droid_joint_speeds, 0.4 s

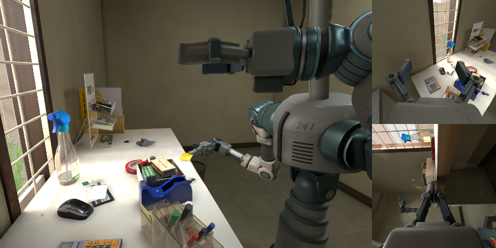R joints -13 8 60 113 -66 80 15, 316 -443 7, 86 50 0, 0 0 -100, 0. L joints 78 47 -12 129 -113 73 21, 512 188 443, 81 -58 -7, -58 -81 -11, 96. Torso joints 189. Base. Camera 598 492 429, -24 -93 -26, -97 24 3

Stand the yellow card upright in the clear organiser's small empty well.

[0.02, 0.03, 0.05, 0.11, 0.00, -0.01, 0.15, 1.00, 0.00, 0.00, 0.00, 0.00, 0.00, 0.00, 0.00, 0.00, 0.001, 0.000, 0.000, 0.000]
